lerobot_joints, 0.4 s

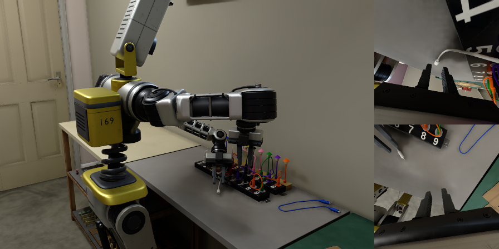R joints 110 66 -117 124 92 -78 21, 354 -263 196, 0 0 -100, 58 -81 0, 24. L joints 61 10 -91 57 120 -68 83, 397 -67 40, -46 -58 -67, 78 -62 0, 25. Torso joints 472. Base. Camera -415 -1078 643, 53 81 -27, 84 -55 -1
{"right_j1.pos": 110.0, "right_j2.pos": 65.8, "right_j3.pos": -117.4, "right_j4.pos": 124.5, "right_j5.pos": 91.7, "right_j6.pos": -78.3, "right_j7.pos": 20.8, "right_grip.pos": 22, "left_j1.pos": 61.5, "left_j2.pos": 9.6, "left_j3.pos": -91.0, "left_j4.pos": 57.0, "left_j5.pos": 120.1, "left_j6.pos": -67.6, "left_j7.pos": 83.2, "left_grip.pos": 23, "t1.pos": 471.8, "forward.pos": 0.0, "left.pos": 0.0, "turn_left.pos": 0.0}

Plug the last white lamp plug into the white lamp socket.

{"right_j1.pos": 110.0, "right_j2.pos": 65.8, "right_j3.pos": -117.4, "right_j4.pos": 124.5, "right_j5.pos": 91.7, "right_j6.pos": -78.3, "right_j7.pos": 20.8, "right_grip.pos": 22, "left_j1.pos": 58.7, "left_j2.pos": 6.9, "left_j3.pos": -91.5, "left_j4.pos": 55.4, "left_j5.pos": 118.5, "left_j6.pos": -64.7, "left_j7.pos": 83.4, "left_grip.pos": 23, "t1.pos": 471.8, "forward.pos": 0.0, "left.pos": 0.0, "turn_left.pos": 0.0}
